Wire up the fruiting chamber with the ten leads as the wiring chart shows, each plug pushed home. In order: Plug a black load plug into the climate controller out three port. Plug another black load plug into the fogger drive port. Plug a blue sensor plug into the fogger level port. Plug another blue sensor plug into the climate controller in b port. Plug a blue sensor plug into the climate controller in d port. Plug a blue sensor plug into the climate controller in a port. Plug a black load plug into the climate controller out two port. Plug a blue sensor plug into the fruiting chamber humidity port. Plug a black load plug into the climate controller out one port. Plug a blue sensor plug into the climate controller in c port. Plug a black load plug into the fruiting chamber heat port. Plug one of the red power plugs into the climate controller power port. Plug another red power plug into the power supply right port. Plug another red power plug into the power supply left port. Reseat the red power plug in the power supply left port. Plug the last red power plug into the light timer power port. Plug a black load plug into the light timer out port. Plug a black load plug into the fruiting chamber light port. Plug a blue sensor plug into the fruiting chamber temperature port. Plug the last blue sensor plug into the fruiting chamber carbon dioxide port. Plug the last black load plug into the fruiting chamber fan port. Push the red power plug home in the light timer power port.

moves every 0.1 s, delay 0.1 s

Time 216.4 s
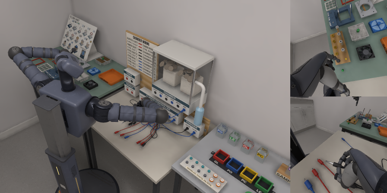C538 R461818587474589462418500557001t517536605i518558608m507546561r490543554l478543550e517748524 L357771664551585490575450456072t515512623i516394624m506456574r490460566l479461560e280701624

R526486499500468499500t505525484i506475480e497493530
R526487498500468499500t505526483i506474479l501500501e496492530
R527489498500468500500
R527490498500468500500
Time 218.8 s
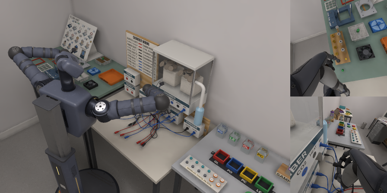C538 R534791582534591523558499419000t517537605i518558608m507545562r490544556l478542551e516720522 L357771664551585490575450456072t515512623i516394624m506456574r490460566l479461560e280701624

R519496502500489500500e501509480
R515498503500495500500t503517491i504481488
Rt503513494i503485491r499500499l500500499
R502499501t503512495i503486492
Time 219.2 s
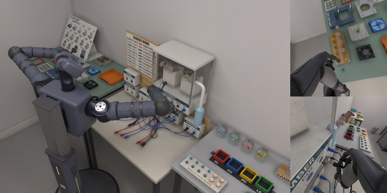C538 R541790583530591528569500428000t517536605i518558609m507545562r490544556l478542551e517723513 L357771664551585490575450456072t515512623i516394624m506456574r490460566l479461560e280701624

Rt503512494i503486491
hold
hold
R504504502502498498500
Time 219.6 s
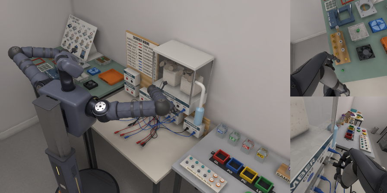C538 R541790583530591528569499428001t517536605i518558609m507545562r489543555l478542550e517723513 L357771664551585490575450456072t515512623i516394624m506456574r490460566l479461560e280701624

R506506505504496497500e500509497
R505504505503497498500e501510496
R504501504501499499500e501506500
R504499503
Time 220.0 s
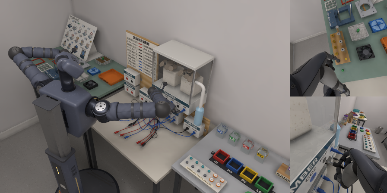C538 R543791585531589532572500430001t517536605i518558609m507545562r489543555l478542550e517726512 L357771664551585490575450456072t515512623i516394624m506456574r490460566l479461560e280701624

R503500503
R503499504
R504500504
R503500503
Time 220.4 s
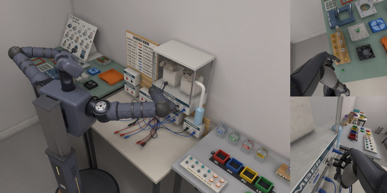C538 R545791587532589532572500430001t517536605i518558609m507545562r489543555l478542550e517726513 L357771664551585490575450456072t515512623i516394624m506456574r490460566l479461560e280701624

hold
hold
hold
R502499502500501500500
R505499504
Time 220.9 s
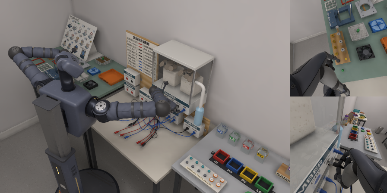C538 R546791587532589532572500430001t517536605i518558608m507545562r489543555l478542550e517726514 L357771664551585490575450456072t515512623i516394624m506456574r490460566l479461560e280701624

R506500506
R506500507t503516492i503484490m500500501r500500501l501500501
R506500507500501500500t503519489i504481487
R506500508t504521487i505479485
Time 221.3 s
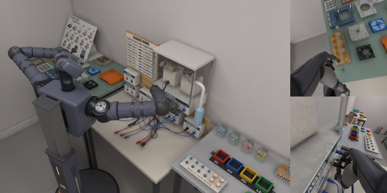C538 R548791589532589532571500429001t516536605i519558608m507545562r489543555l478542550e517726516 L357771664551585490574450456072t515512623i516394624m506456574r490460566l479461560e280701624

R507500509500501500500t506523486i505477483
R509500510t506525484i506475480
R509501510t506526483i506474479
R508500509
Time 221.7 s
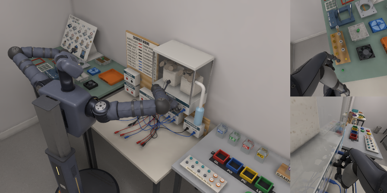C538 R550791591533589531569500428000t516537604i518558608m507545563r490543556l478542551e517725519 L356771664551585490574450456072t515512623i516394624m506456574r490460566l479461560e280701624

R506500508501500500500
hold
hold
R506500507
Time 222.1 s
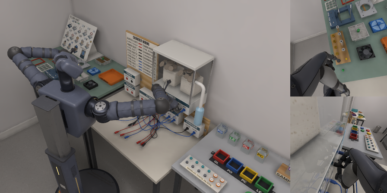C538 R550791591533589531569500428000t515537604i518558608m507545563r490543556l478542551e517726520 L356771664552585490574450456072t515512623i516394624m506456574r490460566l479461560e280701624

R506500506t505519489i505479486
R503500503t502507497i502491496
R500500500500500500500t500499500i500500501
R499501499t500498500i500501500
R499500499t500497501i500502499
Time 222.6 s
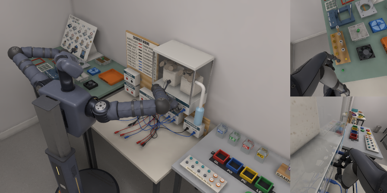C538 R550791591533589532569500428001t515536604i518559608m507545563r490543556l478542551e517726519 L356771664551585490574450456072t515512623i516394624m506456574r490460566l479461560e280701624

R496494497t500496500i500503499
R491488493
R482486486500499502500t500499499
R472486480501498505500t501500501i500501500m500499504r500498503l501498502
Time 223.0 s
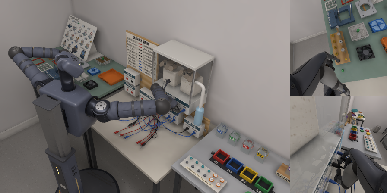C538 R548789590533589531569500428007t515532604i518563608m507545563r490543556l478542551e517725517 L357771664551585490575450456072t515512623i516394624m506456574r490460566l479461560e280701624

R461485479503495511500t501499502i499501500m500499506r500499503l500499503
R453483481504491516500t502499502m500500506r500498506l501498506
R449481485504488520500t502498501m500500506l500499504
R449479489504487523500m500500505
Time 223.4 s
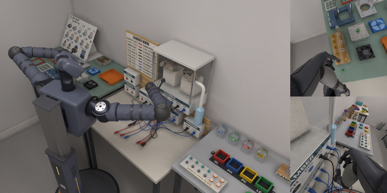C538 R531782582517591537573513433008t516531606i518564608m507544568r490542560l478541554e516726503 L357771664551585490575450456072t515512623i516394624m506456574r490460566l479461560e280701624

R453480493503486524500m500499504r500500502l500500502
R458482495503486522500r500500502
R468485497502489517500
R477489498501492512500r500500502l501500501
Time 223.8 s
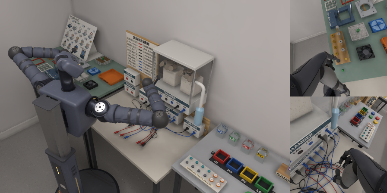C538 R512775578484590541576538447009t518530606i518564608m507544573r490541563l478540557e513728493 L357771664551585490575450456072t515512623i516394624m506456574r490460566l479461560e280701624

R488494499500495507500
hold
R500500500r500499501l500499501
hold
